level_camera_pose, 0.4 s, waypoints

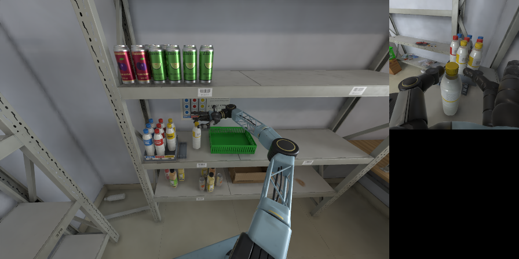R 25 506 821, -91 18 -37, -38 0 92, 43, tips 0 -35 176, 30 120 161, 0 32 178, -30 125 157. Base. Head -15 34. Camera 1651, 0 56 83, 100 0 0
R506626455409518463462500592043t500500500i500500500m500500500r500500500 B500500500 E500500

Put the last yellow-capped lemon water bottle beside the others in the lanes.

R506625453404526506507500600043i500505495m500501500
